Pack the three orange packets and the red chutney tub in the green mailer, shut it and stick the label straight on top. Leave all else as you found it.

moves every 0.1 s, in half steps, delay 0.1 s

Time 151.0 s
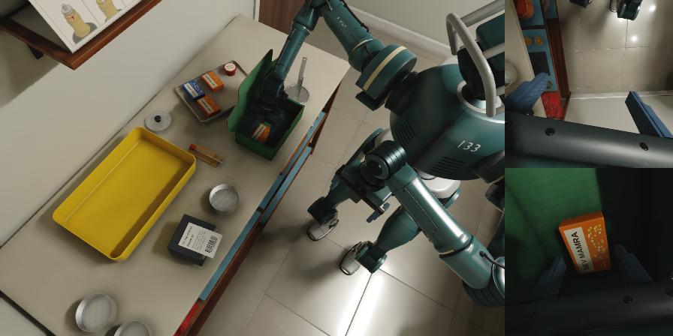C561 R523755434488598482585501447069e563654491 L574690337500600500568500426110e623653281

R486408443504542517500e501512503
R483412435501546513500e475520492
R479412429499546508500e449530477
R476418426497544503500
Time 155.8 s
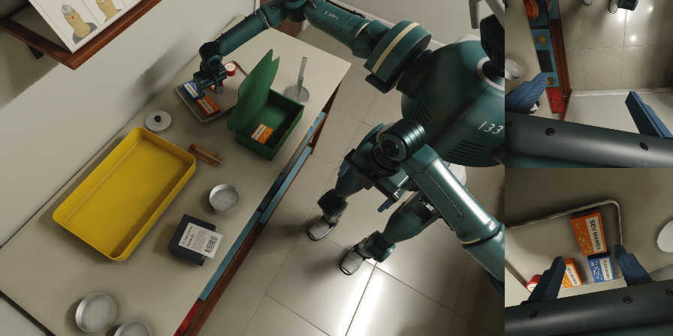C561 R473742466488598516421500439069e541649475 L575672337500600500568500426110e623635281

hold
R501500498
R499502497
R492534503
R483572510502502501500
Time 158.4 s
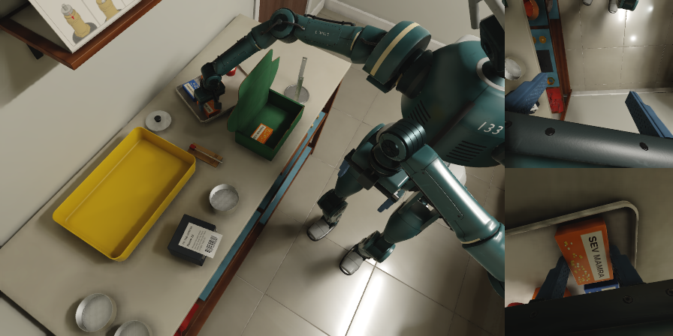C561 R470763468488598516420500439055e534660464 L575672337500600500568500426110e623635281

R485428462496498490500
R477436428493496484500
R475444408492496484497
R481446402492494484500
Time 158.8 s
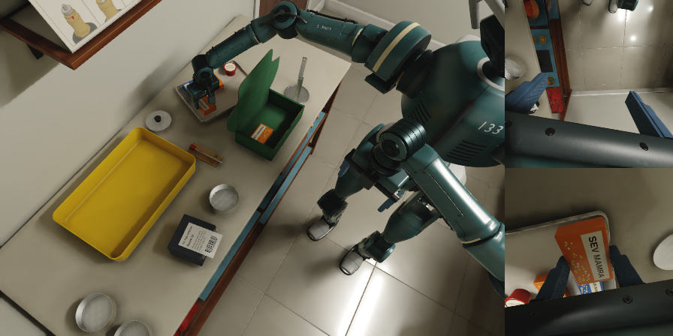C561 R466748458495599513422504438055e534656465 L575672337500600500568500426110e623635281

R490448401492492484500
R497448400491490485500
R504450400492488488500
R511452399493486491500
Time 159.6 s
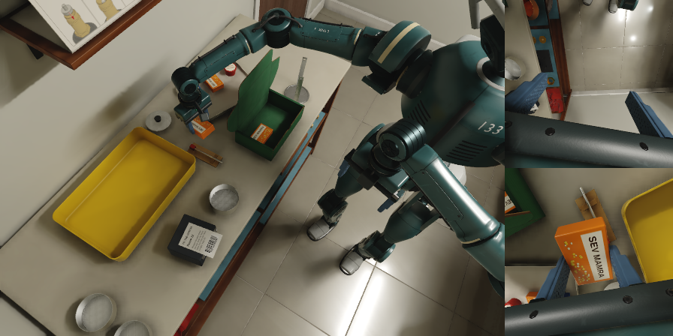C561 R469728416509600503433508426055e527654452 L575672337500600500568500426110e623635281

R562470417496490499500
R573476426497490501500
R590484443499490502500
R597492463499490504500
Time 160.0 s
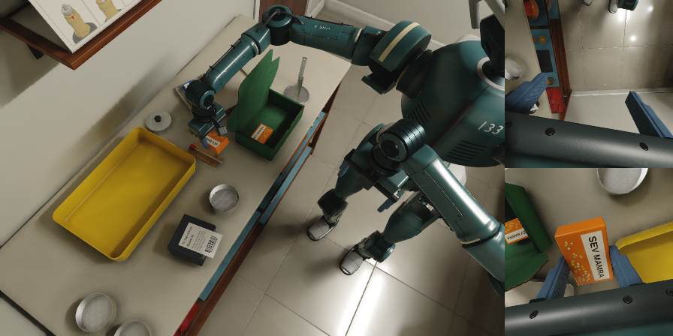C561 R483722399508600501439506421055e527652453 L575672337500600500568500426110e623635281

R603504492500490504500
R600514519501492507500
R594524544501492509500
R582528563503492510500
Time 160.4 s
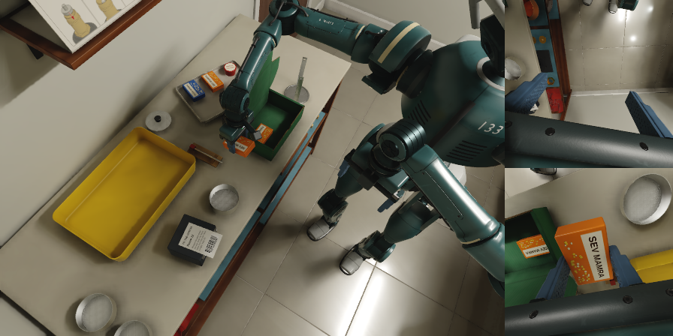C561 R506724400502600502445503417055e534650466 L575672337500600500568500426110e623635281

R568530577504492510500
R555534587506494513500
R545536596507496514500
R536536599508498516500e560476554
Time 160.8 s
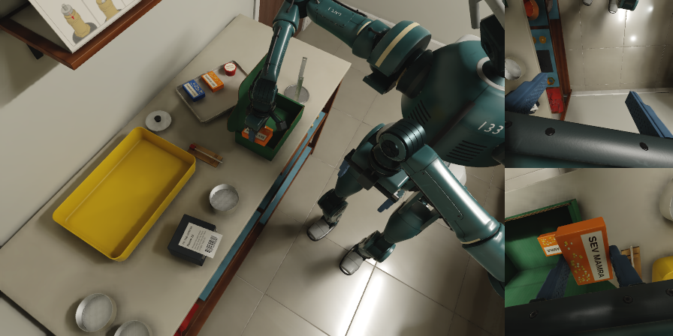C561 R519731418493600505448501414055e546645480 L575672337500600500568500426110e623635281

R524542596508500516500e553480541
R515546581507502516500e540486529
R507532552505502509500e519490512
R501510518503502503500
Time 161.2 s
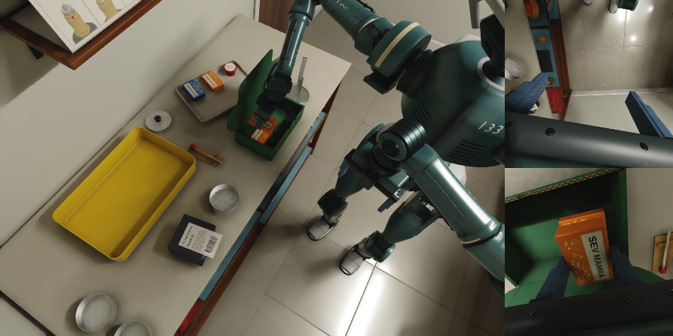C561 R523739434483598510448499415055e555641487 L575672337500600500568500426110e623635281

R499500502
hold
R500504500
R496532500
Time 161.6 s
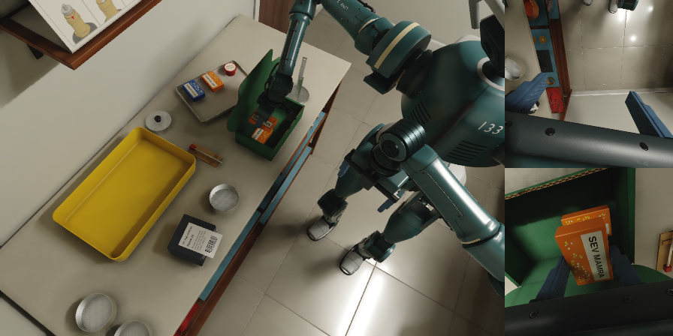C561 R523739435482598511447500415055e555641486 L575672337500600500568500426110e623635281

R491560501
R491574501500498500500
R491568501
R496550500
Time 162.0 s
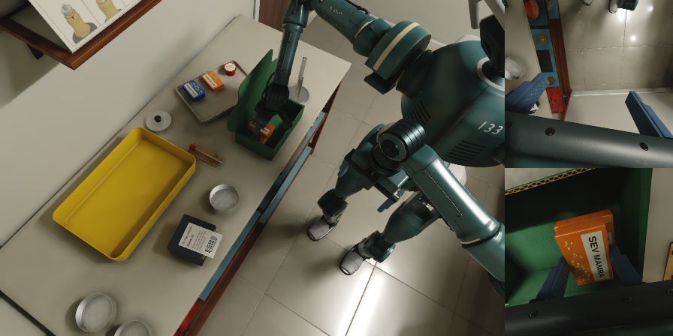C561 R521753435482598510448500414055e547646481 L574672337500600500568500426110e623635281

R498530499
R500514500
R500504500500500500514
hold
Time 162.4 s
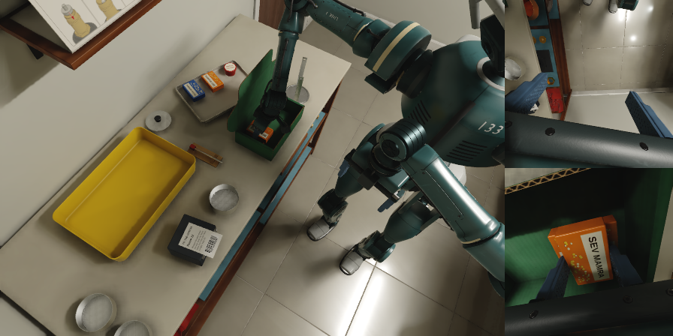C561 R521757435482598510448499414055e545648479 L575672337500600500568500426110e623635281

hold
hold
hold
hold
hold
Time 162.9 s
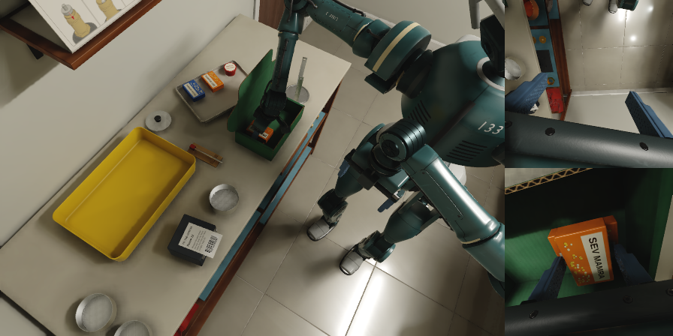C561 R521757435482598510448500414069e544648478 L575672337500600500568500426110e623635281

R500462500 L520500471498516506500e535486473
R500422500 L542500444496534511500e568484448
R499396493503498503500 L556500426496546516500e590498437
R495392485509496504500 L560502421494550515500
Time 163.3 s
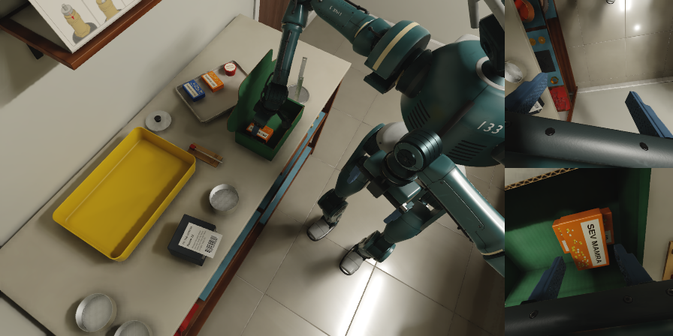C561 R521746435482598511448500414069e548645482 L580672329494600498555501416110e630633276

R487396478509490504500 L558502420490548513500
R481394473510486502500 L554502425490546513500
R480396470508482501500 L537500452493528508500
R477396467504478500500e499508497 L514500482497510503500
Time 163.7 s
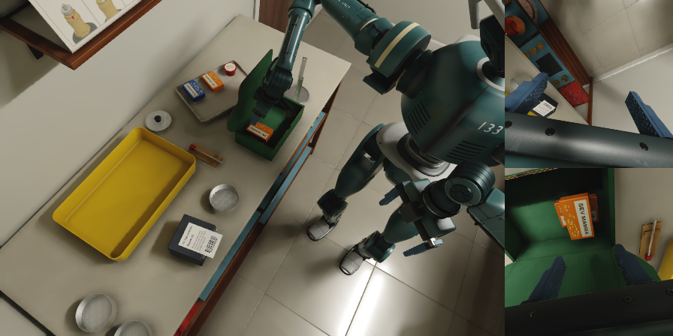C561 R518724430478596516455504411069e554641486 L592673313483598497524501403110e652637265

R473398465503472497500e496512499
R469400464501468496500
R467400463500462494500
R465400464499458493500
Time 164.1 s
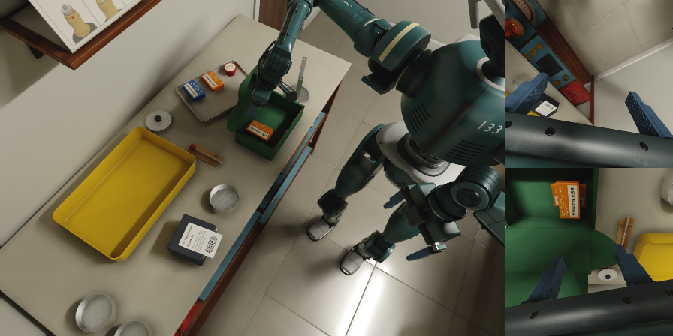C561 R512702423476596513474507404069e554643486 L592673312483598496522500403110e655637263

R459404468497454492500
R454406471492450493500
R448406475490454492500
R449414482490462492500
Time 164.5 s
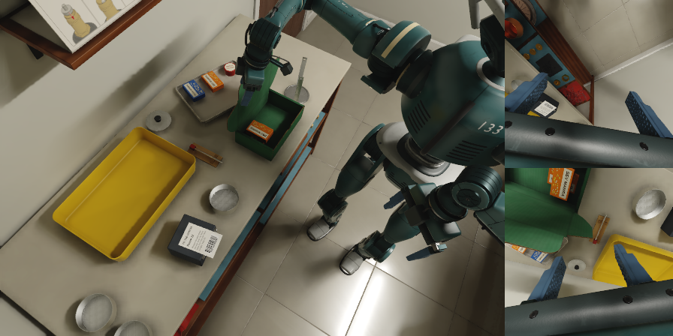C561 R501679416480598501512503401069e547644480 L592673312483598496523500403110e655637263

R466446488494476493500
R486482497497490497500
hold
hold
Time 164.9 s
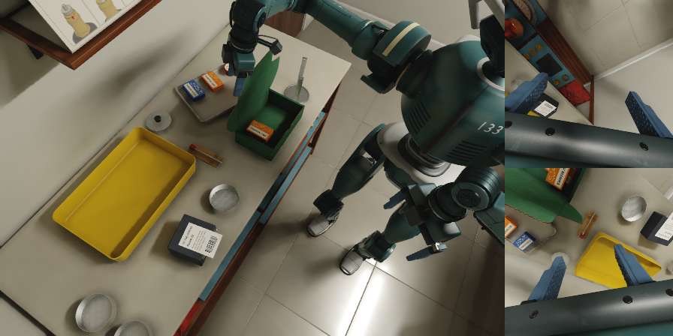C561 R497672415484599496523499403069e543644477 L592673312483598496523500403110e655637263

hold
B496497496
B489491490
B480483482
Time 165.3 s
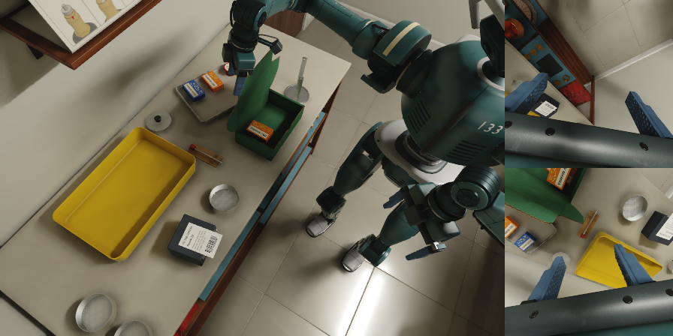C561 R497672417483599496522500402069e544644478 L592673313483598496522500402110e654637264

B472477476
R500502504 B466472471
B461469467
B459467464
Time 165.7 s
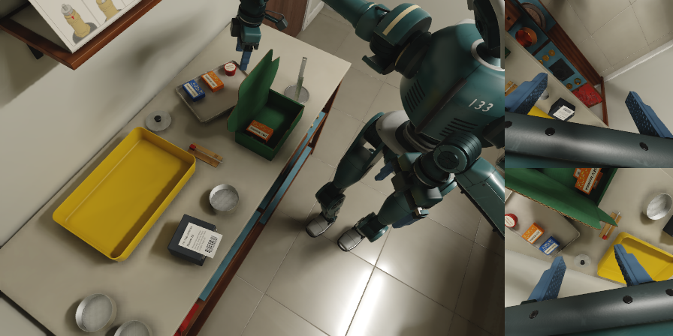C561 R502673444483599497514500401069e552644499 L589673334482598497514500401110e648637278

B458467463
B459468465
B462470468
B467473471
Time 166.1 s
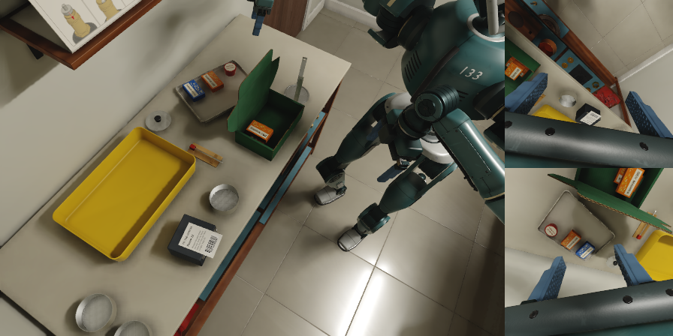C561 R513673481483599499504499400069e568644530 L587673362482598499504500400110e640637300

B473478476
B481484482
B489491490
hold
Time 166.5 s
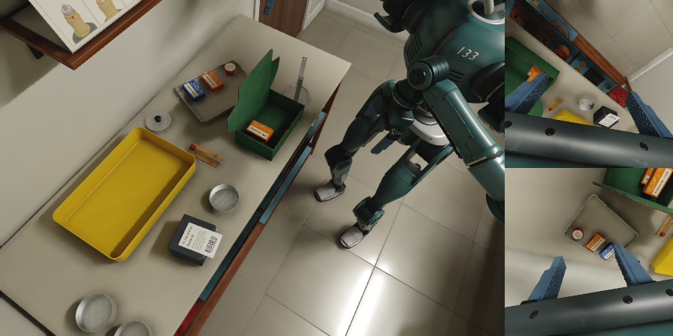C561 R521673503483598500497499400069e581644551 L588673380482598500497500400110e636637316

hold
hold
hold
hold
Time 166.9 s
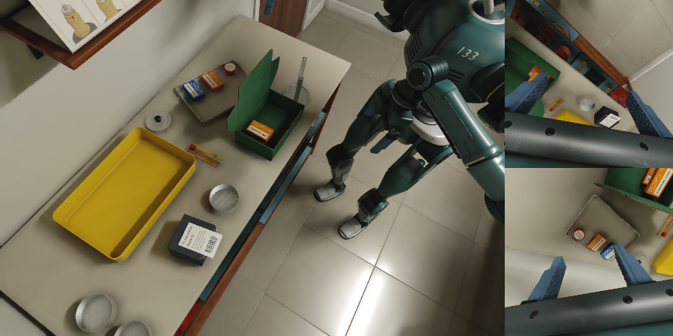C561 R521673503483599500497500400069e582644552 L588673380482598500497500400110e636637317

hold
hold
hold
R500508500e500508500 L500508500e500508500
R500522500e500522500 L500522500e500522500
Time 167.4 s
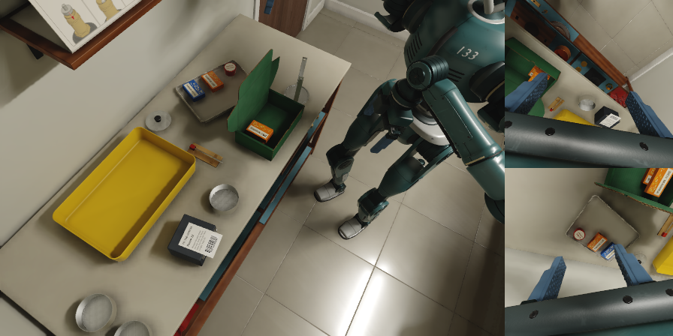C561 R521673503483599500497499400069e582644552 L588673380482598500497500400110e636637317

R500538500e500536500 L500538500e500536500
R500548500e502542501 L500548500e500546500
R500552500e504544501 L500552500e500548500
R500548500e502544501 L500548500e500546500
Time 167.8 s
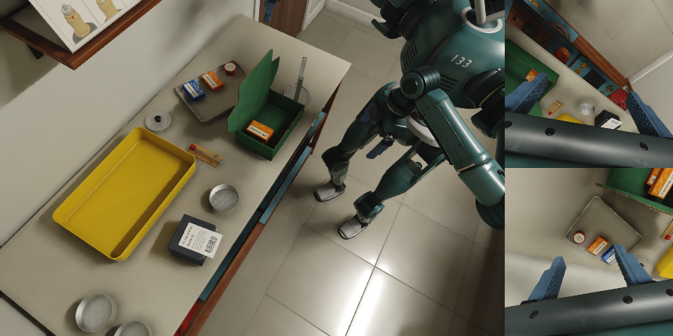C561 R521681503483599500497499400069e582650553 L588682380482598500497500400110e636644317

R500544500e500544500 L500544500e500544500
R500536500e498542499 L500536500e500540500
R500522500e496536499 L500522500e499528502
R500508500
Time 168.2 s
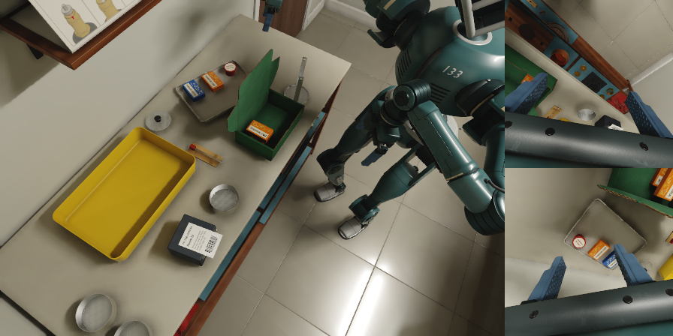C561 R521690503483599500497499400069e583659553 L588690380482598500497500400110e636654317

hold
hold
hold
hold
R467530497499512497500
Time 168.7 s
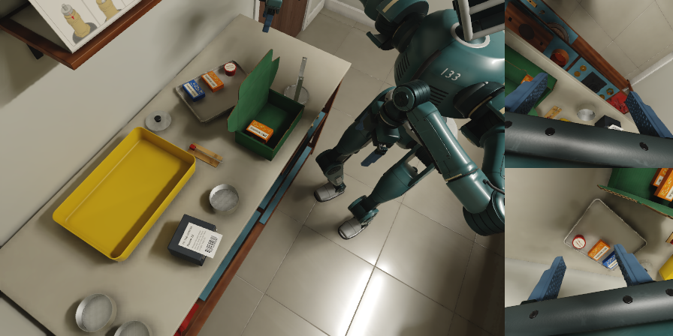C561 R521690503483599500497499400069e582661552 L588690380482598500497500400110e636655317

R432560496496524494500
R416578494496530494500
R416580494499532497500
R419580493504536501500
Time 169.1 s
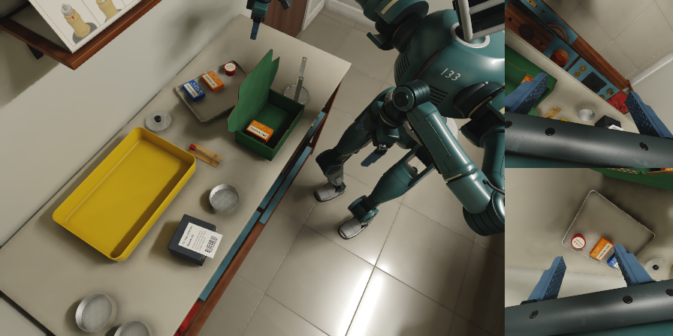C561 R510700503486599500484498401069e576663548 L588691380482598500497500400110e636655317

R417580492507538503500
R418582490509542506500
R420582489509544510500
R423584488512546513500e452522437
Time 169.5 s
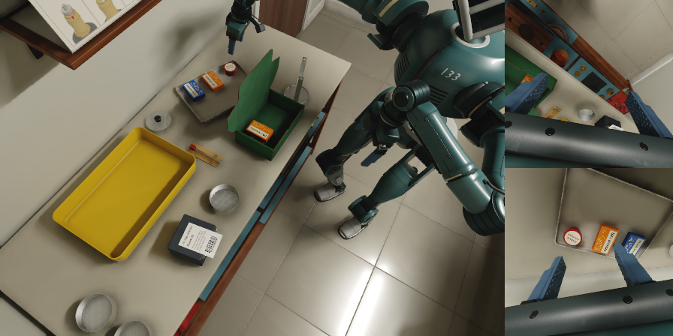C561 R493717501486599508458501409069e564668538 L588691380482598500497500400110e636655317

R425584489515550517500
R429584489517550522500
R441584491515546521500
R463554496509530515500
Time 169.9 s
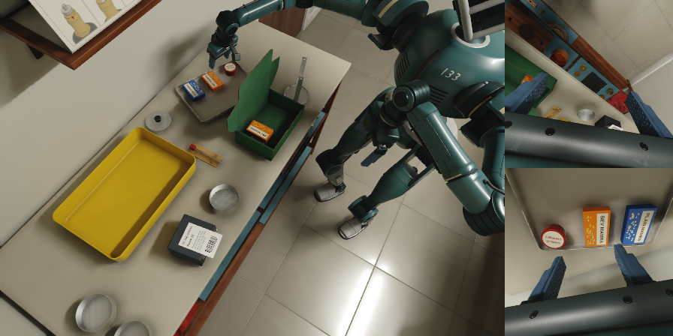C561 R476737498479595525426502432069e552676519 L588691380482598500497500400110e636655317

R486518498
hold
hold
hold
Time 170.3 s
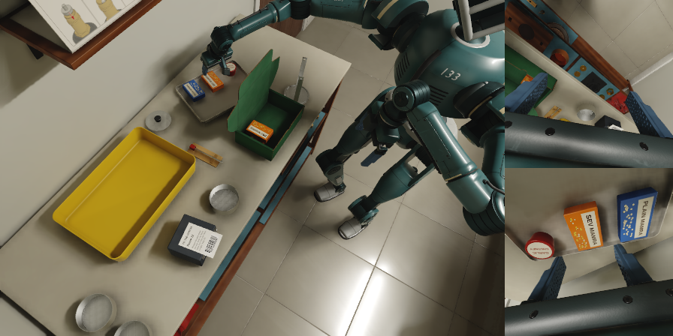C561 R473742498477593529421500439069e551677516 L588691380482598500497500400110e636655317

hold
R500502500
hold
hold
R499500497
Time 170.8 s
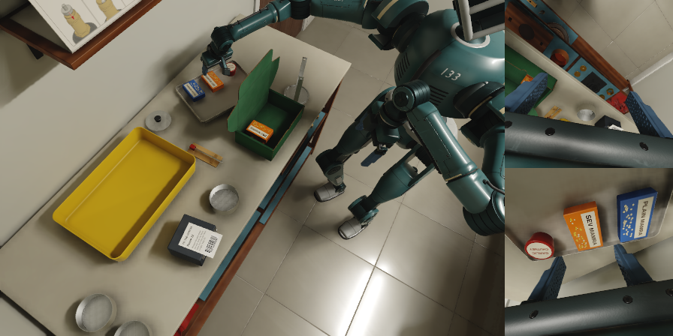C561 R473742498477593529421500439069e551677516 L588691380482598500497500400110e636655317

hold
hold
R492540514
R485578526
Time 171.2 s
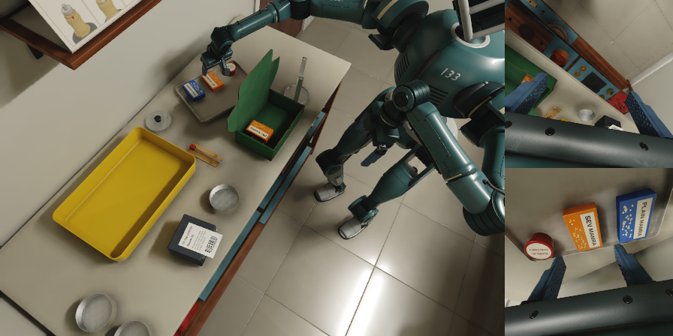C561 R472742498477593529421500439069e551677516 L588691380482598500497500400110e636655317

R488588523502500501500
R494568509
R497552501
R498538499
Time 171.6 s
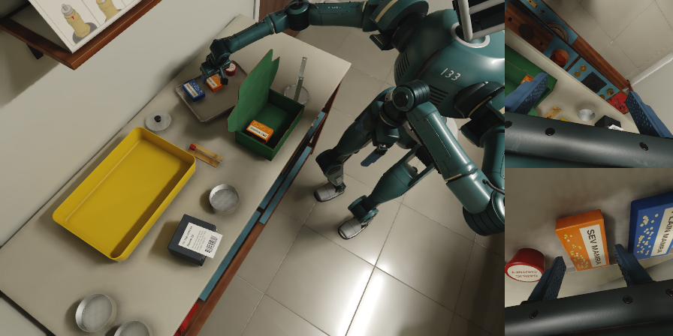C561 R470760502477593530421500439069e550685509 L588691380482598500497500400110e636655317

R500520500
hold
hold
R499500502500500500497
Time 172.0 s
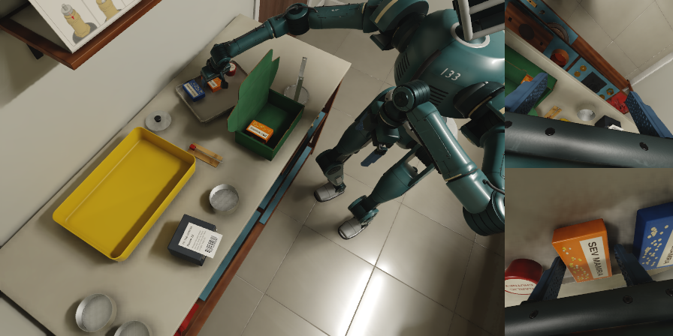C561 R471763502477593530421500439069e550687508 L588691380482598500497500400110e636655317

hold
R500500500500500500497
hold
R500500500500500500497
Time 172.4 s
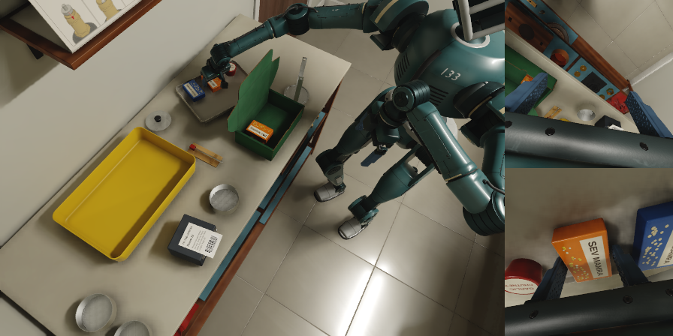C561 R470763502477593530421500439062e550687508 L588691380482598500497500400110e636655317

hold
R500500500500500500497
hold
R500500500500500500497
